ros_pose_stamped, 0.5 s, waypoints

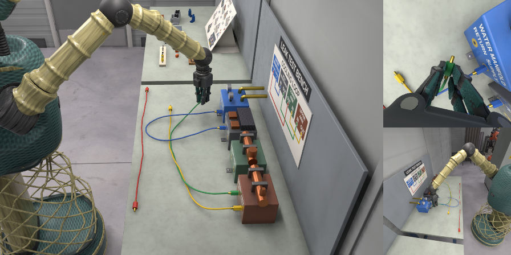R 858 -38 942, 5 3 -100, 48 -88 -1, 17. Base. Camera 336 -1465 1938, 25 75 -61, 95 -30 1
pose: {position: {x: 0.8581, y: -0.0383, z: 0.9418}, orientation: {x: -0.968, y: -0.249, z: -0.028, w: 0.011}}
gripper: {position: 0.0171}
base: {forward: 0.0000, left: 0.0000, turn_left: 0.000}

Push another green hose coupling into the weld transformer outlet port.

pose: {position: {x: 0.8096, y: -0.2176, z: 0.9485}, orientation: {x: -0.999, y: 0.028, z: -0.024, w: 0.002}}
gripper: {position: 0.0000}
base: {forward: -0.0001, left: 0.0000, turn_left: 0.000}
